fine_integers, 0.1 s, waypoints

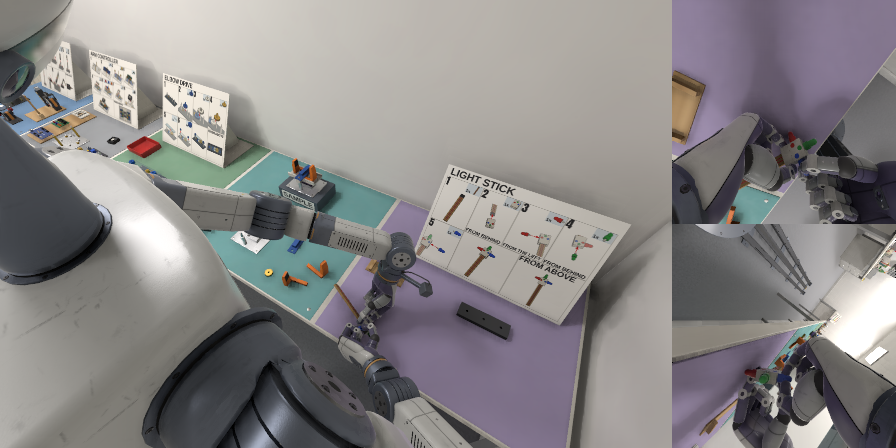R 340 -92 52, 85 46 -25, -53 77 -36, 0, tips 14 36 105, 19 54 107, 6 45 63, -10 43 56, -22 42 51. L 356 -90 36, -86 19 -46, -44 16 88, 14, tips 16 -27 124, 15 -67 126, 7 -45 63, -10 -43 56, -22 -41 51. Base. Camera 83 -269 810, 48 45 -76, 64 -76 -5
33985,-9162,5196,-7719,16521,869,0,1362,3558,10529,1891,5420,10685,640,4464,6270,-1003,4253,5587,-2184,4172,5065,35633,-8993,3559,13380,-17838,-10243,1400,1565,-2705,12379,1456,-6745,12583,697,-4464,6258,-1026,-4284,5637,-2200,-4150,5122,0,0,0

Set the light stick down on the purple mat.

34037,-9362,5402,-7793,16538,779,18,1909,4795,9924,2175,4166,10015,640,4469,6267,-1015,4272,5575,-2105,4095,5141,35665,-9003,3629,13332,-17885,-10246,34,1724,-3522,12191,1666,-5243,12185,688,-4467,6389,-1065,-4223,5753,-2095,-4058,5265,-3,68,2
